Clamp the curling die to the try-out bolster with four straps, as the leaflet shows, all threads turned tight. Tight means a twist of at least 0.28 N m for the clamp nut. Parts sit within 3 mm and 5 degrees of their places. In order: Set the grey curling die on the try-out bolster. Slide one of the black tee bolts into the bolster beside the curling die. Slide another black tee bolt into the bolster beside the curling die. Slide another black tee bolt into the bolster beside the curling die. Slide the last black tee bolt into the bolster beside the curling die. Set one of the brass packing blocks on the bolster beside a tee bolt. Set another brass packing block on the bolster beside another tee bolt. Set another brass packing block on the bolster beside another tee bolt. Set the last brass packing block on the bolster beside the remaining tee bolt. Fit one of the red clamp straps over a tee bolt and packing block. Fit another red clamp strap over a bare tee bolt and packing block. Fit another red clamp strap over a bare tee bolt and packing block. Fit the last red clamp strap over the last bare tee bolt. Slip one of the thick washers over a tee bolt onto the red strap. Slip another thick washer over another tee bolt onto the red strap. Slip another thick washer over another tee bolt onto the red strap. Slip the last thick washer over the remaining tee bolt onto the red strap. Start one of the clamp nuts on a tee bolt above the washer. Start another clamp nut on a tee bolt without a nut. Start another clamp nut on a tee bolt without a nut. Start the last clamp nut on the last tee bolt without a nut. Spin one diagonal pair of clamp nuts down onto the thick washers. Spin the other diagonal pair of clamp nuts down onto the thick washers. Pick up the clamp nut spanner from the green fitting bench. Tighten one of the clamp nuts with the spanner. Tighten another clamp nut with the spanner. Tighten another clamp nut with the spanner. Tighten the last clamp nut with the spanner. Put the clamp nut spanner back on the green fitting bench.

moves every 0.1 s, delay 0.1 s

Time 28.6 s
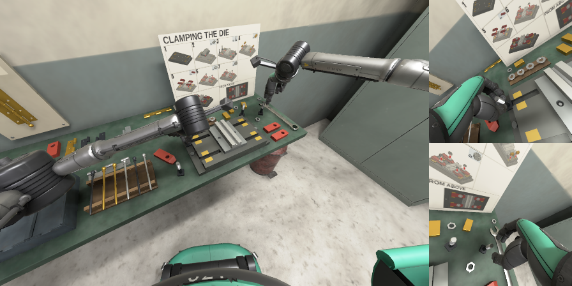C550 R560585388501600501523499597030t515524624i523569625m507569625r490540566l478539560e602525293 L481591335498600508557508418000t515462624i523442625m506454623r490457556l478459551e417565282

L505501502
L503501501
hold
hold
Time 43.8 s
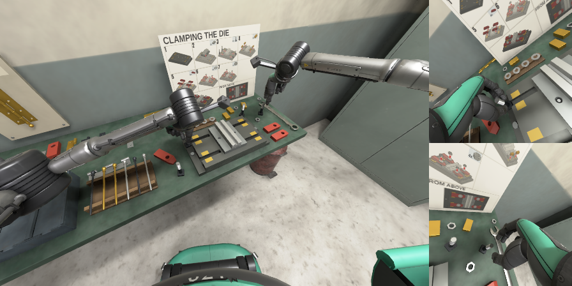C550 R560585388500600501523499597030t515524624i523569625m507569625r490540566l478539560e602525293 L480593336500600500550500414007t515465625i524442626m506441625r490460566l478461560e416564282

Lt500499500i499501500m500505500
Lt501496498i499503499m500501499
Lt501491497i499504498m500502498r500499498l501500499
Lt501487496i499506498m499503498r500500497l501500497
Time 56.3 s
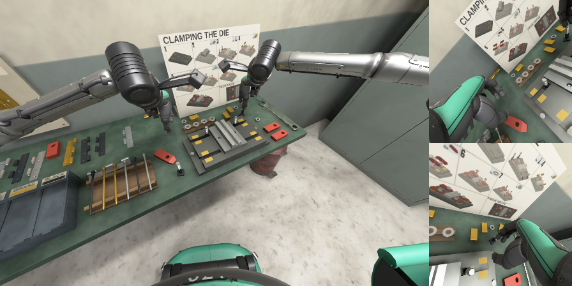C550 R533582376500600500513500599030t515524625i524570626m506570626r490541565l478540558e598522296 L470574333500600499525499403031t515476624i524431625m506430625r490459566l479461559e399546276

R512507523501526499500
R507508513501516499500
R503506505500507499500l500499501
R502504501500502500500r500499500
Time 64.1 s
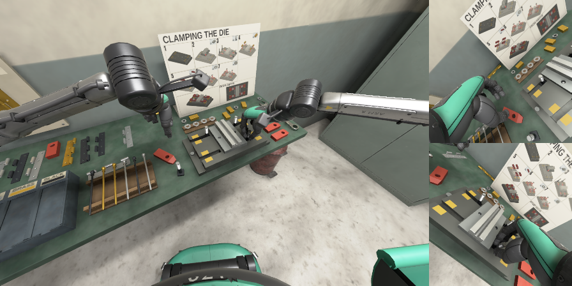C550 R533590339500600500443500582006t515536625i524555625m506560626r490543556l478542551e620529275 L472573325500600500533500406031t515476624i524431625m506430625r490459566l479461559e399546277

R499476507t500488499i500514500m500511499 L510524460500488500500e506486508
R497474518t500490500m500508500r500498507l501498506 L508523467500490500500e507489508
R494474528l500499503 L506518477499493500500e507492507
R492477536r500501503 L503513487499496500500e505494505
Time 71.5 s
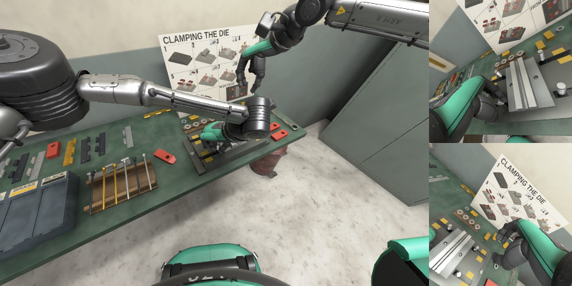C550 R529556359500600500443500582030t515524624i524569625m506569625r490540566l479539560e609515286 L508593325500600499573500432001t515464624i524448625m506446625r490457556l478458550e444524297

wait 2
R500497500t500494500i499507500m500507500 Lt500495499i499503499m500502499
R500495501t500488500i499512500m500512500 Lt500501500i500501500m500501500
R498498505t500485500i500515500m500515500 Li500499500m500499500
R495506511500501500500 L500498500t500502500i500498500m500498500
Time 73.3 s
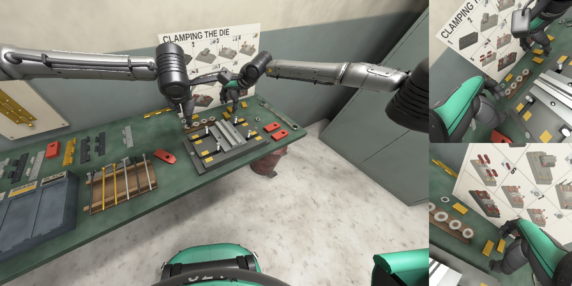C550 R518591382500600500452500588062t515509624i524585625m506585625r490540566l479539560e589528301 L481576344500600499515499401030t515476624i524431625m506431625r490459565l478461558e408516282

L472494520501520500500
L483497512500513500500
L492498505
hold
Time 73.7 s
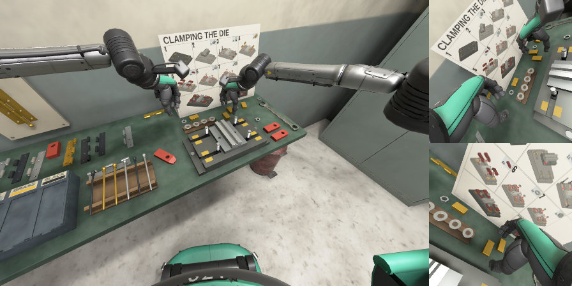C550 R518592383501600500453500588062t515509624i524585625m506585625r490540566l479539560e589528301 L469574353499600500484500401030t515476624i524431625m506431625r490460566l479461559e398519275

hold
L501500500
Rt500505500i500496500m500497500
R499504499t500507500i500494500m500495500 L500496500500501500500
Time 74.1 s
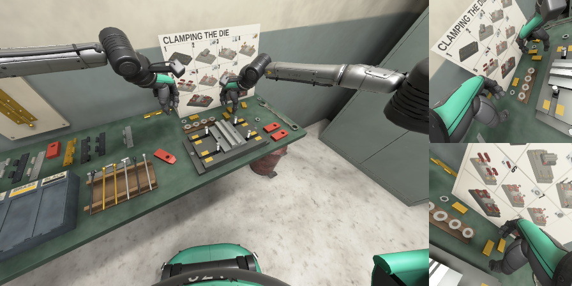C550 R518591383500600500453500588062t515509624i524585625m506585625r490540566l479539560e589528301 L468574353499600500483500402030t515476624i524431625m506431625r490460566l479461559e397519275

R498508499500501500500 L499492499500503500500
R497515499500502500500t500505500i500495500m500495500 L495490499500510500500
R496519499500502500500t500504500i500495500m500495500 L490492499500519500500
R496520499500502500500i500495500m500495500 L485497499500530500500
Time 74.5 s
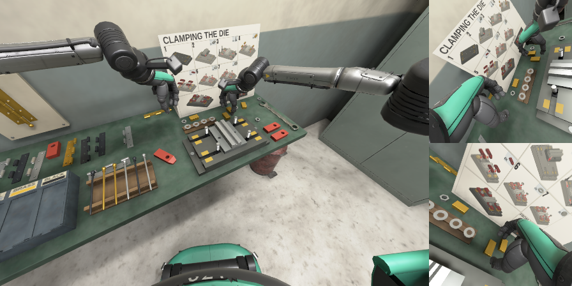C550 R518595382500600500454500589049t515515624i524579625m506580625r490540566l479539560e588529302 L467572353499600500476499403030t515476624i524431625m506431625r490460566l479461559e396519273

R497516499t500503500i500495500m500495500 L481503499500539500500
R499511499500501500500t500503500i500495500m500495500 L479507499500542500500
R500506499t500504500i500496500m500495500 L481508499500540499500
R500502500i500496500m500495500 L486506499501531499500e501510503
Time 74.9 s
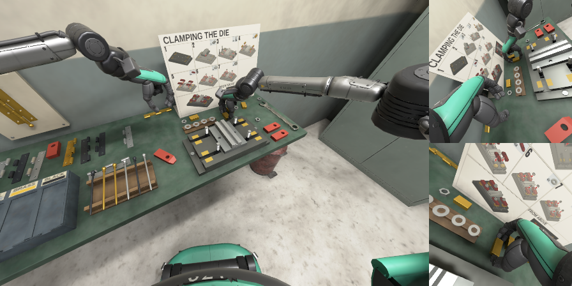C550 R517602382501600500456500590039t515519624i524573625m506574625r490540566l479539560e587532303 L460572353499600499432499427030t515476624i524431625m506431625r490460566l479461559e392525269

Rt500502500i500499500m500499500 L491504499501521500500
Rt501511498i499496499m500496498r500501498l500500498 L495501499500511500500
Rt501520495i499492498m500493497r500500497
Rt502523495i499490498m500490497l501500497
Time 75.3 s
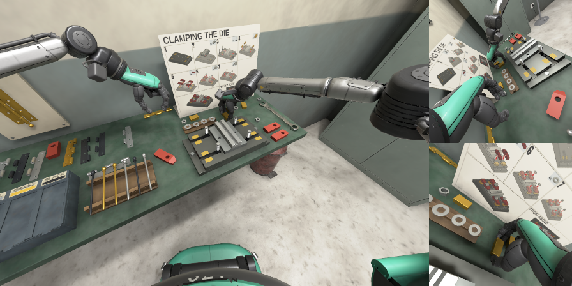C550 R517602382500600500456500590037t515520624i524571625m506572625r490540566l479539559e587533303 L456574352500600500412500453030t515476624i524431625m506431625r490460566l479461559e392528270

Rt501523495i499488498m500489497r500500497
R500496500r500500497l501500498
R500491499r500500497l500500498
R499482494t502522494r500500497l500500498
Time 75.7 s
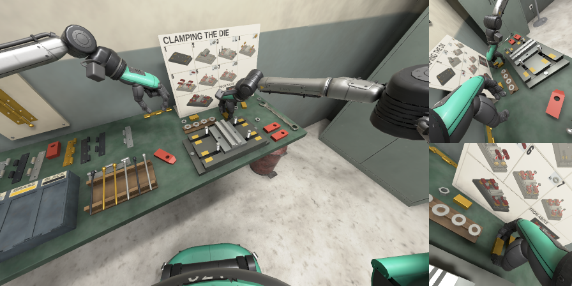C550 R517602382501600500456500590034t515521624i524571625m506571625r490540562l479539556e587532303 L456574352500600500412500453030t515476624i524431625m506431625r490460566l479461559e392528270

R497473487
R493464477r500501497l500501498e512479493
R491459469500499500500e514476491
R487461462
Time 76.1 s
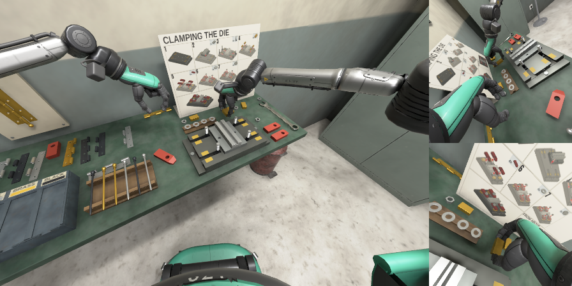C550 R515592377500600500456500590034t515522624i524571626m506571625r491540559l479540554e590527300 L456574352500600500412500453030t515476624i524431625m506431625r490460566l479461559e392528270

R483467457r499501498l500501498
R477476454499499500500
R471486451
R468495451499498500500i498488497r500502499
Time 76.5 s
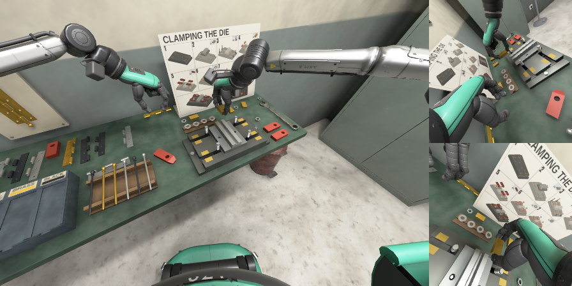C550 R509578360501600501455500589034t515522624i524571626m506571625r490541557l478541552e595519297 L456574352500600500412500453030t515476624i524431625m506431625r490460566l479461559e392528270

R466501454
R467509464500498500500e479494509
R470516476e477501511
R478522489e480506510
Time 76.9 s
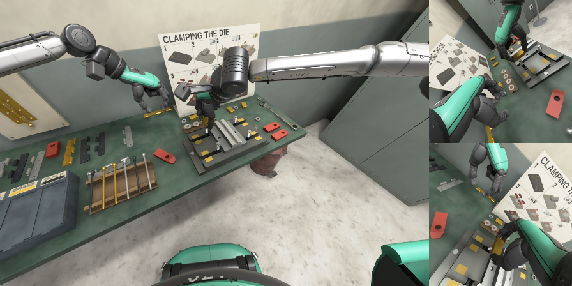C550 R496579341501600501453500588034t515522624i524571626m506571625r490543556l478541551e590516299 L456574352500600500412500453030t515476624i524431625m506431625r490460566l479461559e392528270

R484525499e484511509
R491521502
R496514502
R499505501
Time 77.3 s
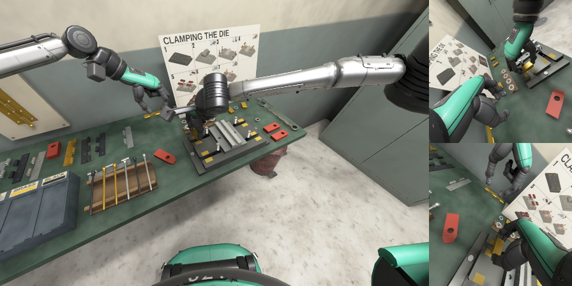C550 R488589339501600500453500588034t515522624i524571626m506571625r490543556l478541551e582520303 L456574352500600500412500453030t515476624i524431625m506431625r490460566l479461559e392528270

hold
hold
hold
R500501500
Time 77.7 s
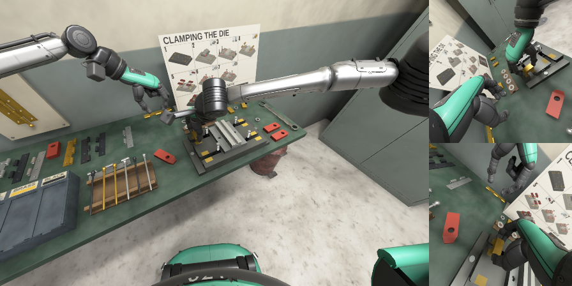C550 R488590339501600501453500588034t515522624i524571626m506571625r490543556l478541551e582521303 L456574352500600500412500453030t515476624i524431625m506431625r490460566l479461559e392528270

R500504500
R500506500499501500500
R500507500
R500506500500501500500
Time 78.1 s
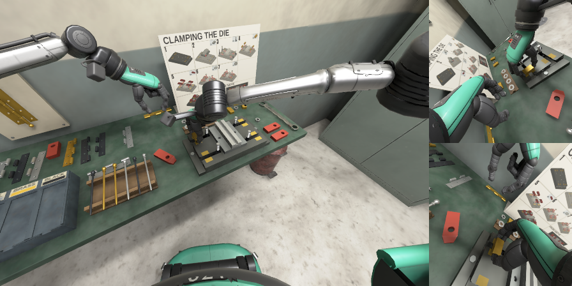C550 R488592339501600500453501588034t515522624i524571626m506571625r490543556l478541551e582522304 L456574352500600500412500453030t515476624i524431625m506431625r490460566l479461559e392528270

R500504500
hold
hold
Rt502517496i499491498m500492498
R500499499t501506499i500497499m500497499
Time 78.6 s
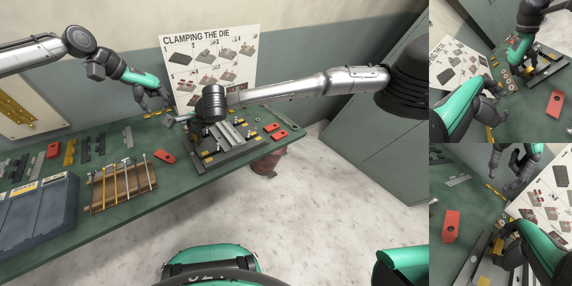C550 R488594340500600500454500589034t515521624i524571625m506571625r490543556l478541551e581523304 L456574352500600500412500453030t515476624i524431625m506431625r490460566l479461559e392528270

Rt500499500i500501500m500501500
R500498500t500499500i500501500m500501500
R500493500t500499500i500502500m500502500
R500486500t500498500i500502500m500502500
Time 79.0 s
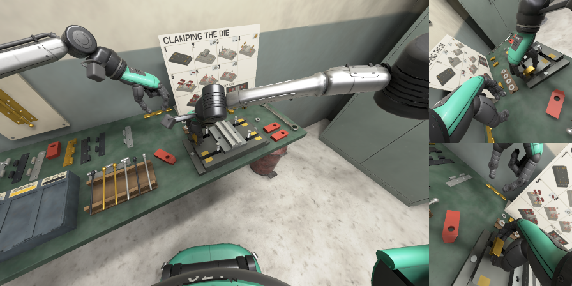C550 R488593339501600500454500589038t515519624i524572626m506573625r490543556l478541551e581523304 L456574352500600500412500453030t515476624i524431625m506431625r490460566l479461559e392528270

R501478502t500495500i500506500m500505500r500499501l500499501
R504474505t500490500i500511500m500510500r500499502l500499504
R510475514t500491500i500511500m500510500r500498506l500499503
R517479525500499500500i500507500m500507500r500499504l501499506
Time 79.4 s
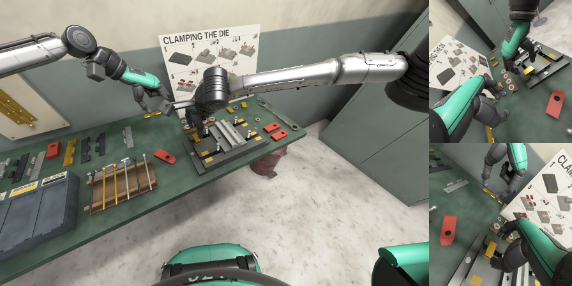C550 R489584341500600500454500589053t515512625i524581626m506580625r490542557l478540553e583519303 L456574352500600500412500453030t515476624i524431625m506431625r490460566l479461559e392528270

R525488537r500498504
R531495546500499500500r500498503l501499504
R535502550500499500500r500499503l500500502
R535505551l500500501
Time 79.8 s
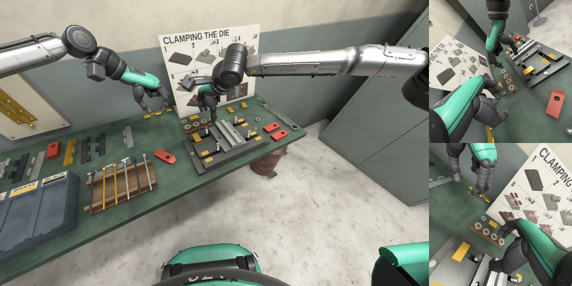C550 R499580357501600500452501588062t515508624i524585626m506585625r490539563l479539559e588519301 L456574352500600500412500453030t515476624i524431625m506431625r490460566l479461559e392528270

R535507551501499500500r500500502
R534508550501498500500r500500502
R533511548r500501501
R531514544501499500500r500501501
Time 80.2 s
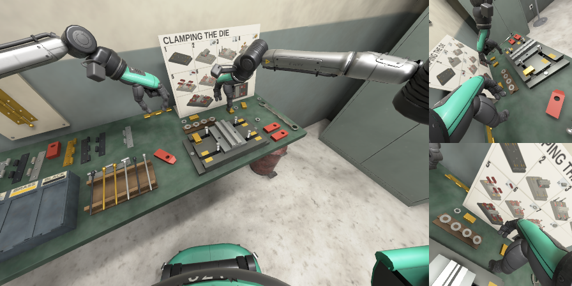C550 R514583379500600499450501587062t515508624i524585626m506585625r490539565l479539559e589524301 L456574352500600500412500453030t515476624i524431625m506431625r490460566l479461559e392528270

R524516535
R517517525501499500500
R509514514
R504509506
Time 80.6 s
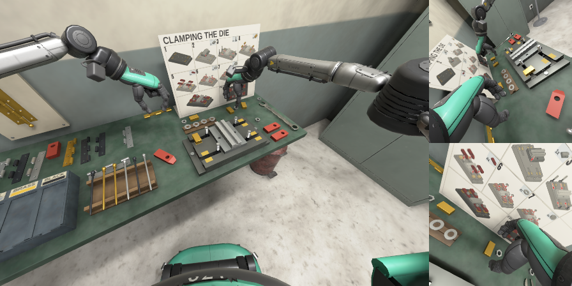C550 R523589392500600499449500586062t515508624i524585626m506585625r490540566l479539559e585531303 L456574352500600500412500453030t515476624i524431625m506431625r490460566l479461559e392528270

R501504502
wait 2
R500500499
Rt500503500i500498500m500497500 Lt500503501i500496500m500496500
R499504499t500505500i500496500m500495500 L501497500t500509501i500491500m500491500
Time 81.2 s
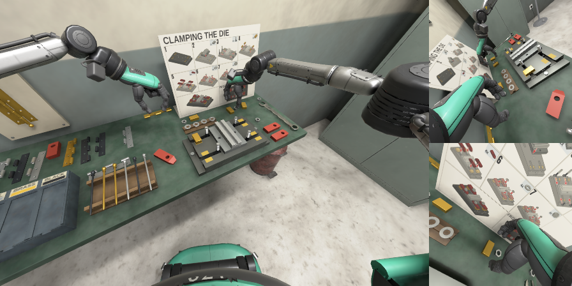C550 R523591393500600500449500586062t515508624i524585626m506585625r490540566l479539559e584532304 L456574352500600500412500453030t515476624i524431625m506431625r490460566l479461559e392528270

R498508499500501500500i500496500m500495500 L502494501501500501500t500514500i500486500m500486500
R497515499500502500500t500504500i500495500m500495500 L505494505t500512500i500488500m500488500
R497519499500502500500t500504500i500495500m500495500 L511497510502500501500
R497520499t500504500i500495500m500495500e496504501 L519505519504500502500
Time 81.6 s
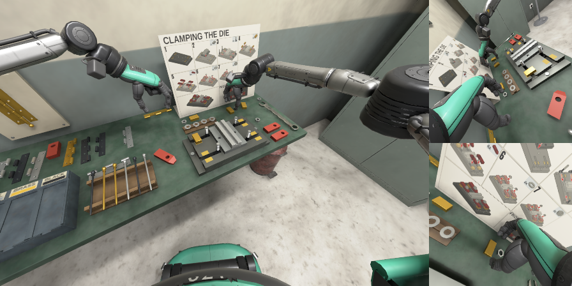C550 R523595393500600500450500587052t515513624i524581626m506580625r490540566l479539559e583534304 L457573353499600500412500453055t515488624i524418625m506418625r490460566l479461559e393528271

R498517499500501500500t500504500i500495500m500495500 L526513526506500502500
R499511500t500504500i500494500m500495500 L531521531507500503500t500501500
R500506500t500504500i500494500m500495500 L533526533508500503500
Rt499504500i500494500m500495500 L533527533508500503500e532508524
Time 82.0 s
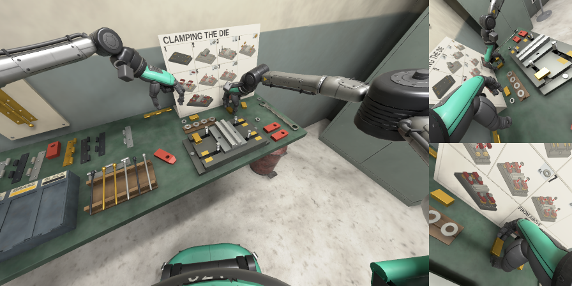C550 R522602393500600500452500588041t516518624i524574626m506573625r490540566l479539559e582535304 L466577363497600507412500453061t515491625i524415625m506415625r490460566l479461559e401529280

R501501499t499500500i500494500m500499500 L530527530507500502500e532508521
Rt500508499i499496499m500496499r500500499 L524523524506500502500
Rt502517496i499493498m500493497r500500497l500500497 L517520517505500501500
Rt503525494i499490497m500489496l501500497 L509514510504500501500
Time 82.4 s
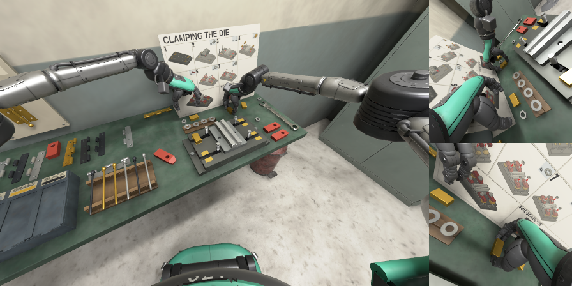C550 R522602393500600500452500588037t515518625i524570626m506571626r490540566l479539559e582536304 L479588376493598516412501453062t515492625i524415625m506415625r490460566l479461559e414533289

R500499500r500500497 L504508504
R500496500t502524494i499487497m499488496r500500497l501501498 L501504501
R500492498t502523494l500500498
R502484493r500500497l500500498
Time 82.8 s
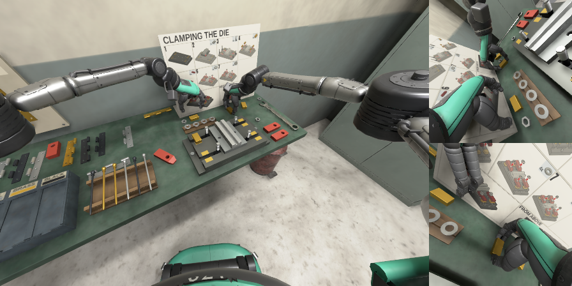C550 R522602393500600500452500588034t515521624i524570625m507570625r490540562l479540556e582535304 L481592379492598519412502453062t515492625i524415625m506415625r490460566l479461559e417535290

R504477486t502524494i498488497r500500497l500500498
R509474475
R513476463r500501497l500501498
R516481454
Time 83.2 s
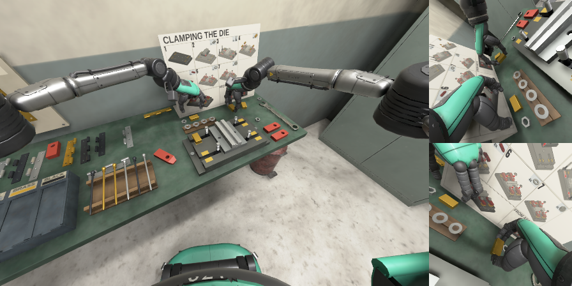C550 R524594387500600500452500588034t515520624i524570625m506570625r491540559l479540553e589530301 L481593379492598519412502453062t515492625i524415625m506415625r490460566l479461559e417535290

R517487451
R514493458r499501499l500501499
R510498468
R506502482
